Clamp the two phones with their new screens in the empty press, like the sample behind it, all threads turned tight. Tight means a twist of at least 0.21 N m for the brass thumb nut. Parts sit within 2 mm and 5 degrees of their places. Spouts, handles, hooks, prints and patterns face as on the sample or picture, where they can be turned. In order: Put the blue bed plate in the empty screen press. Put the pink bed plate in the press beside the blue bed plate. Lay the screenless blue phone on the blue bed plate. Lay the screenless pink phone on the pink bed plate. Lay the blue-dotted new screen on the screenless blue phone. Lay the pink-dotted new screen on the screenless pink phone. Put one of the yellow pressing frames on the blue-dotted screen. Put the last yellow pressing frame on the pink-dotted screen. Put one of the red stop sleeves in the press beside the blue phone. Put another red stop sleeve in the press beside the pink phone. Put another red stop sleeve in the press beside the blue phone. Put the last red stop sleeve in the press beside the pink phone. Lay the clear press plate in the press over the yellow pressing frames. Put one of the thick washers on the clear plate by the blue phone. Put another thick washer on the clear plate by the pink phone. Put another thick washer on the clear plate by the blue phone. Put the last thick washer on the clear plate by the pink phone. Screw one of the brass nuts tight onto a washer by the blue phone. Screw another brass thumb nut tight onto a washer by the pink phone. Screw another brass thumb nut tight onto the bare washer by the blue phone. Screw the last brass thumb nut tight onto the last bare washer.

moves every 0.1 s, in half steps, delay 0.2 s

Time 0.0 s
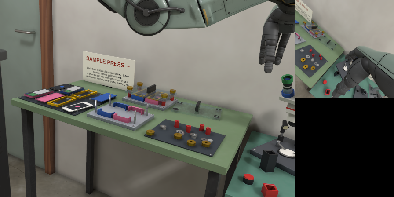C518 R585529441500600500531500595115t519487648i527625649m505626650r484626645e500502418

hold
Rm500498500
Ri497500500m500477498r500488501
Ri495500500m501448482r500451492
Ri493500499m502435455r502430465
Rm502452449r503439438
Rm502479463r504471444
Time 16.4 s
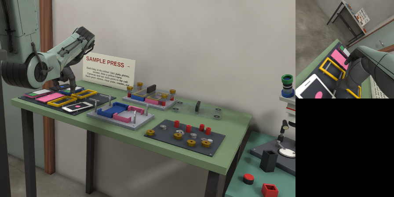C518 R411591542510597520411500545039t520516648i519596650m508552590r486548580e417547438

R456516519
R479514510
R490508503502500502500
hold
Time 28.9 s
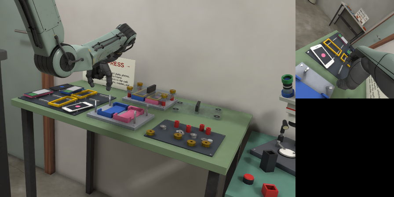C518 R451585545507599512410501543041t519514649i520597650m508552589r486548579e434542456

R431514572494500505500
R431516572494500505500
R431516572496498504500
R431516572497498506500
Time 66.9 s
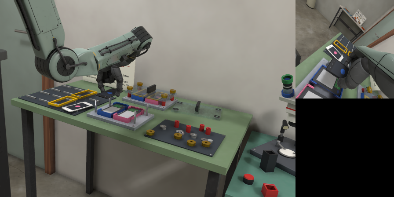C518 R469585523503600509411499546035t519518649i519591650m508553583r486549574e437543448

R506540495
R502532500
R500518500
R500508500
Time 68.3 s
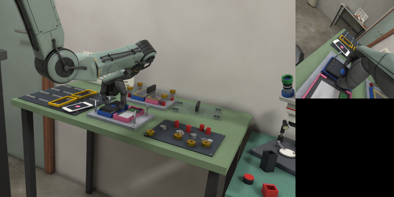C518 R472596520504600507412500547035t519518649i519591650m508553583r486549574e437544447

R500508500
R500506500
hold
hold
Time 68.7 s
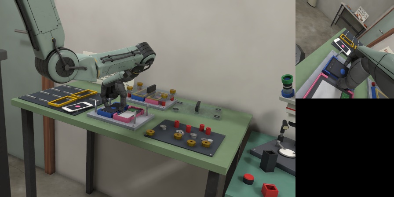C518 R472599520504600506412500547035t519518649i519591650m508553583r486549574e437543447

R498500500t501503500i500497500
R496500502t500501500i500499500
Rt500499500i500501500
R498498500
R498482500i500502500
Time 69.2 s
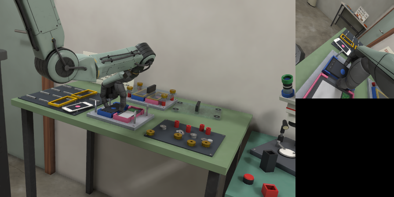C518 R471599520504600506412500547036t520516649i519590650m508553583r486549574e437543447

R498462500t500499500i500502500
R496448502500502500500t500498500i500504500
R490444503500502502500i500505500m500500501r500500501
R478456504498504502500t500500499m500500504r500500503
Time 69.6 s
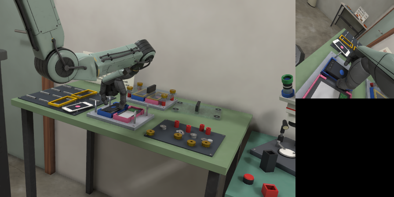C518 R471595520504600506412501547038t519515649i519592650m508553583r486549574e437544447

R462472506498506502500t500501500m500500505r500499504
R435484511496508504500m500500505
R411494516496512504500r500500502
R401504519496512504500
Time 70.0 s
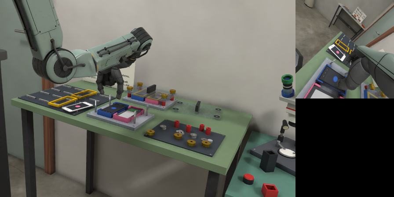C518 R466585521503600506413500550041t519514648i519597650m508552586r486549577e435544446

R401516519496512504500r500500501
R413532515498512504500
R431546512498510504500
R456542507
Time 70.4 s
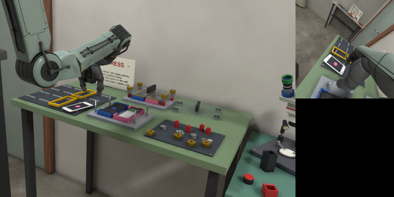C518 R445585525501600502418500558041t519515649i519597650m508552589r486548579e425546441

R478530504500504502500
R490518501
R496508500
hold
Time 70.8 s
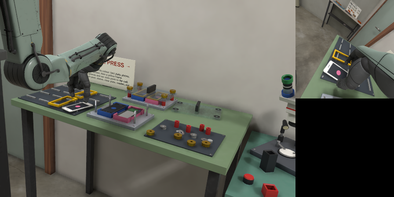C518 R434594526499600500422499562041t519515649i519597650m508552589r486548579e421547436

hold
hold
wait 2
R500512500
R500524500
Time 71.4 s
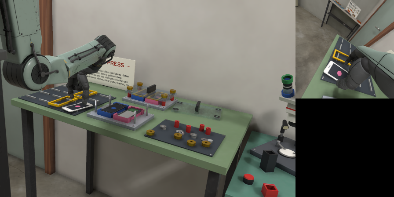C518 R434595526499600500422499562041t519515649i519597650m508552589r486548579e421547436

R500528500
R500528500
R500524500
R500516500
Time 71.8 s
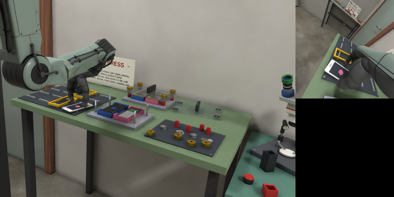C518 R434600526499600500422499562041t519515649i519597650m508552589r486548579e420547436

hold
R500502500
Rt500501500i500498500
Rt500505500i500495500
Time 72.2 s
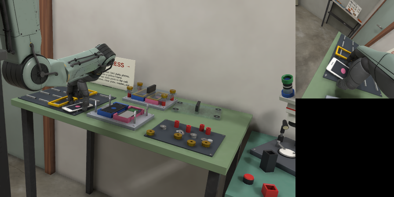C518 R434603526499600501422499562041t519515649i519597650m508552589r486548579e420547436

hold
Rt500505500i500495500
Rt500504500i500495500
Rt500502500i500497500
Ri501497500m500500497r500501498
Rt501504499i501496499m500500496r500500497
Rr500500496
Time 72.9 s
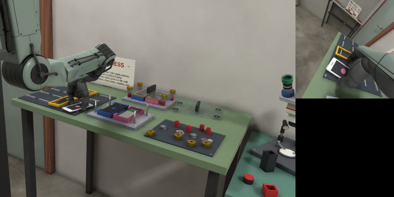C518 R433603526499600501422499562035t519519649i519593650m508552589r486548579e420547435

Ri500496500m500500497r500500497
hold
R500498500
R500490502
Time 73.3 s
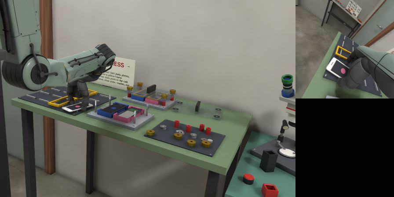C518 R434603526499600501422499562034t520519649i519593650m508553584r486549575e420547435

R500480502
R500476500
R500476498
R500476500500504500500
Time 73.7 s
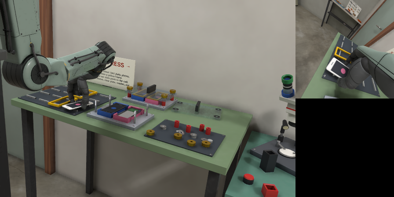C518 R434599526499600501422499562034t520519648i519593650m508553584r486549575e420547436

R502476500500508500500
R506476497500512500500
R508474497500518500500
R510472497500526500500t499503500r500501499
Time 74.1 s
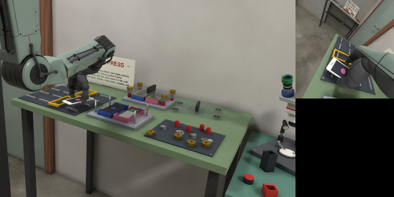C518 R434594526499600501425499567034t520519648i519593650m508553584r486549575e420548434

R512472497500532500500
R516476496500536500500
R515482494498536500500
R518486496500536500500
